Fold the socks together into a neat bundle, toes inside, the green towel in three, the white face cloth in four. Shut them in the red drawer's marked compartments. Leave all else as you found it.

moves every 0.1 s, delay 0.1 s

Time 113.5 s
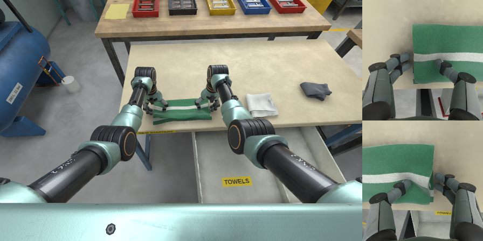C557 R530671382493600500600507507049t500467645i512532647m488532647e544598305 L466671378507600498600493506049t500533645i512467646m488468647e452602301 E500558

R497502498t500524493i500481495m500480495 L503502498t500499501i500502500m500502500
R498503497t500529490i500477493m500477493 L503502498t500497501i500504500m500505500
R498502497t500525490i500480494m500480494 L503502498t500497501i500504501m500504500
R499502498t500516494i500487497m500487497 L504503498
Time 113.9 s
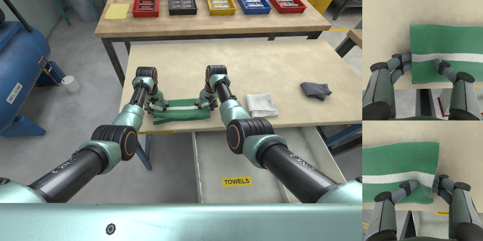C557 R528672382493600500600507506014t500484641i512516642m488515643e543598304 L467671378507600498600493506042t500530645i512471646m488471646e453602301 E500558

R499502498t500511498i500493500m500491499 L503503498t500496500i500504500m500504500
R499502498t500509498i500495500m500493499 L503503498t500493501i500505500m500504500
R498503498t500509498m500492498 L504503498t500497501i500505500m500504500
R497503498t500510497i500493498m500491497 L504503498t500494501i500505500m500504500
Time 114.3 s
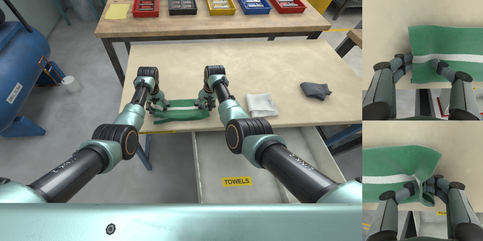C557 R527672382494600500600506506005t500489641i512510643m488512644e543598305 L469671378507600498600493506033t500526645i512475647m488476646e453601302 E500558

R496503498t500512495i500491497m500489496 L503503498i500505500m500504500
R495503497t500514494i500489496m500486495 L503503498t500496500i500505500m500504500
R495503497t500518491i500485494m500482493 L503503498t500496500i500505500m500504500
R495503497t500519490i500484493m500482492 L504503498t500497501i500505500m500505500
